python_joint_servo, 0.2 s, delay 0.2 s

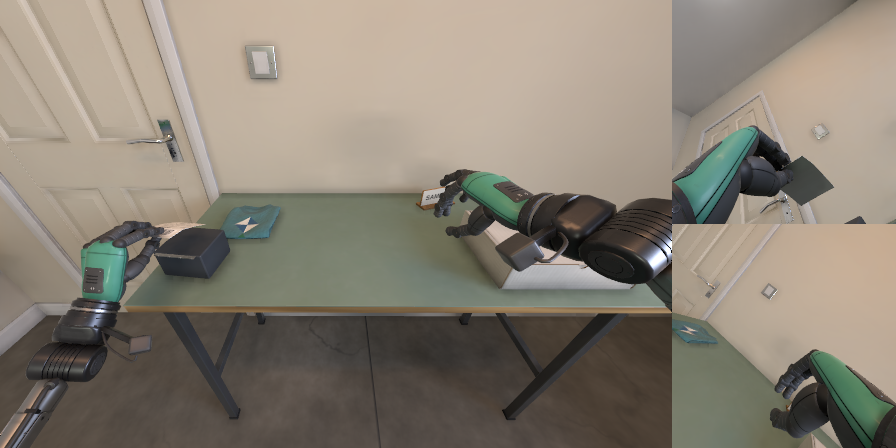R joints 29 54 -5 135 40 -56 27, 544 -191 218, 58 19 -79, 75 27 61, 19, tips 13 22 124, 21 57 126, 4 56 126, -12 111 120, -27 69 109. L joints -1 29 13 109 13 22 22, 568 357 160, 99 -12 -9, -9 0 -100, 0, tips 15 -42 124, 21 -53 125, 3 -54 125, -12 -48 121, -28 -50 110. Torso joints 180. Base. Head 0 22. Camera 186 0 443, 83 0 -56, 0 -100 0
right.servo_j([0.511, 0.935, -0.091, 2.354, 0.701, -0.981, 0.474])
right.gripper.move(0.019)
right.move_thumb(0.013, 0.022, 0.124)
right.move_index(0.021, 0.057, 0.126)
right.move_middle(0.004, 0.056, 0.126)
right.move_ring(-0.012, 0.111, 0.120)
right.move_little(-0.027, 0.069, 0.109)
left.servo_j([-0.016, 0.511, 0.235, 1.908, 0.227, 0.391, 0.388])
left.gripper.move(0.000)
left.move_thumb(0.015, -0.042, 0.124)
left.move_index(0.021, -0.053, 0.125)
left.move_middle(0.003, -0.054, 0.125)
left.move_ring(-0.012, -0.048, 0.121)
left.move_little(-0.028, -0.050, 0.110)
torso.move(0.180)
base.move(0.000, 0.000, 0.000)
head.move(0.002, 0.382)

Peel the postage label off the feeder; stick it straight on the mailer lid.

right.servo_j([0.513, 0.935, -0.093, 2.354, 0.700, -0.982, 0.474])
left.servo_j([-0.014, 0.356, 0.191, 2.118, 0.172, 0.161, 0.265])
left.move_thumb(0.016, -0.056, 0.119)
left.move_index(0.020, -0.044, 0.123)
left.move_middle(0.004, -0.050, 0.123)
left.move_ring(-0.012, -0.048, 0.120)
left.move_little(-0.028, -0.050, 0.109)
head.move(-0.001, 0.384)
